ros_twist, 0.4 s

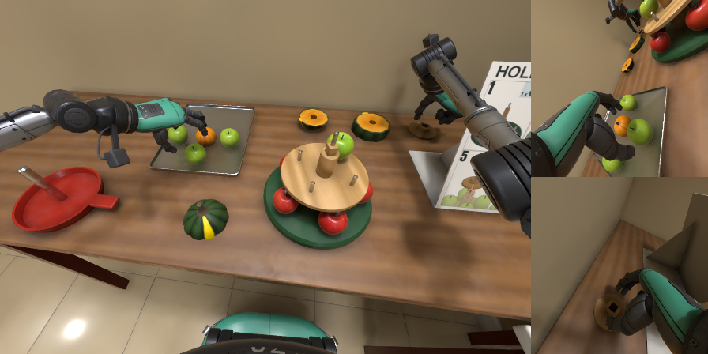R 690 -445 54, 25 -8 -96, -17 -98 4, 50, tips 15 14 125, 23 79 125, 7 79 125, -10 40 66, -21 39 59. L 514 228 87, 37 -6 -93, -56 78 -27, 71, tips 15 -4 125, 24 -89 125, 6 -89 125, -10 -40 66, -21 -39 60. Base. Head 4 44. Camera 134 6 431, 62 5 -78, 7 -100 -1

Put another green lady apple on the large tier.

right_twist: {linear: {x: 0.000, y: 0.000, z: 0.000}, angular: {x: 0.00, y: 0.00, z: 0.00}}
right_gripper: {position: 0.050}
right_thumb: {thumb_x: 0.000, thumb_y: 0.000, thumb_z: 0.000}
right_index: {index_x: 0.000, index_y: 0.000, index_z: 0.000}
right_middle: {middle_x: 0.000, middle_y: 0.000, middle_z: 0.000}
right_ring: {ring_x: 0.000, ring_y: 0.000, ring_z: 0.000}
right_little: {little_x: 0.000, little_y: 0.000, little_z: 0.000}
left_twist: {linear: {x: -0.003, y: -0.001, z: -0.046}, angular: {x: 0.00, y: 0.00, z: 0.00}}
left_gripper: {position: 0.071}
left_thumb: {thumb_x: 0.000, thumb_y: 0.000, thumb_z: 0.000}
left_index: {index_x: 0.000, index_y: 0.000, index_z: 0.000}
left_middle: {middle_x: 0.000, middle_y: 0.000, middle_z: 0.000}
left_ring: {ring_x: 0.000, ring_y: 0.000, ring_z: 0.000}
left_little: {little_x: 0.000, little_y: 0.000, little_z: 0.000}
cmd_vel: {linear: {x: 0.000, y: 0.000}, angular: {z: 0.000}}
head: {pan: 0.00, tilt: 0.00}
